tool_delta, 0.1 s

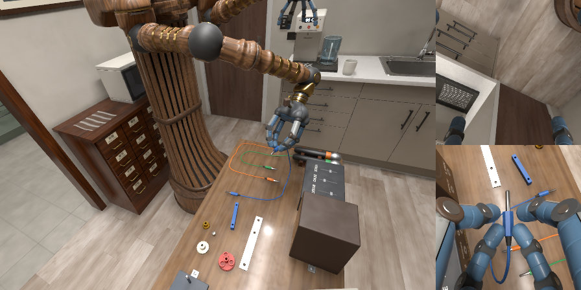R 187 512 594, -46 71 -53, -20 50 84, 21, tips 0 -27 179, 27 0 179, 7 13 176, -13 -6 176. L 450 227 1379, 0 100 0, -63 0 -78, 195, tips 0 110 179, 110 0 179, 0 -110 179, -110 0 179. Base. Camera 754, -6 63 77, 100 10 0

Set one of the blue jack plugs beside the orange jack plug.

R509467487510491487485t500500500i500500500m492488493r511508493 L500500500500500500500
